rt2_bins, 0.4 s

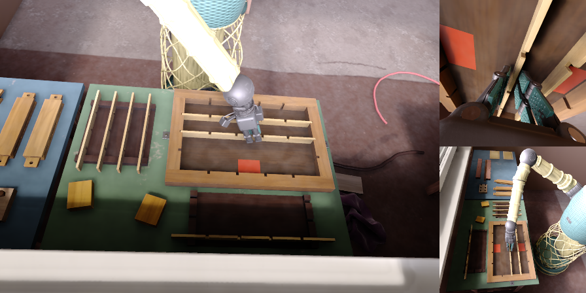R 710 33 33, 8 36 -93, -98 21 0, 20. Camera 1185 -270 836, -48 19 -86, 21 97 10

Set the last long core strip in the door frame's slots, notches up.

0 128 128 144 128 128 128 209
